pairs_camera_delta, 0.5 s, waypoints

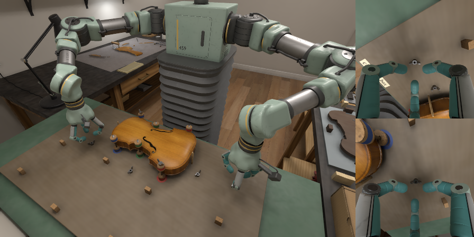R -368 71 725, 0 78 62, -99 11 -13, 35, tips 0 -25 132, 23 13 132, -22 13 132. L 193 192 568, -1 79 62, -42 56 -72, 35, tips 0 26 133, 22 -13 133, -22 -13 133. Base. Camera 1392, 0 -78 -62

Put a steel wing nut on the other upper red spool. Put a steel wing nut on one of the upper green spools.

R: position x=-2 y=+39 z=+30 rotation rx=-0.1 ry=-2.9 rz=-2.1 grip=+1 thumb thumb_x=+0 thumb_y=+0 thumb_z=+0 index index_x=+0 index_y=+0 index_z=+0 middle middle_x=+0 middle_y=+0 middle_z=+0 | L: position x=+1 y=+41 z=+31 rotation rx=+0.1 ry=-0.7 rz=-1.7 grip=+1 thumb thumb_x=+0 thumb_y=+0 thumb_z=+0 index index_x=+0 index_y=+0 index_z=-1 middle middle_x=-1 middle_y=+0 middle_z=+0
